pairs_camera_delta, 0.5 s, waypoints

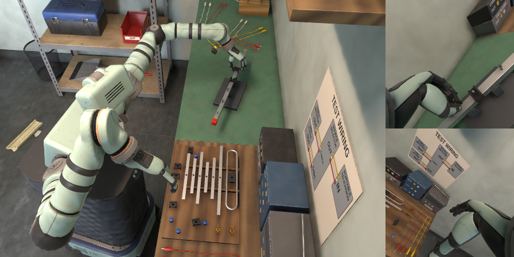R -92 126 788, 0 65 76, 95 23 -20, 81, tips 13 -10 103, 18 89 104, 3 90 105. L 210 -286 1567, 2 67 75, -94 -24 24, 23, tips 13 -21 104, 18 -55 105, 3 -57 105. Base. Camera 1134, -1 -65 -76

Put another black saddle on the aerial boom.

R: position x=+0 y=+0 z=+0 rotation rx=+0.0 ry=+0.0 rz=-0.1 thumb thumb_x=+0 thumb_y=+0 thumb_z=+0 index index_x=+0 index_y=+0 index_z=+0 | L: position x=+11 y=-25 z=+35 rotation rx=+0.5 ry=+0.1 rz=+0.0 grip=-14 thumb thumb_x=+2 thumb_y=-21 thumb_z=-7 index index_x=+0 index_y=+14 index_z=-5 middle middle_x=+0 middle_y=+6 middle_z=-2 | base forward=+0 left=+0 turn_left=+0.0
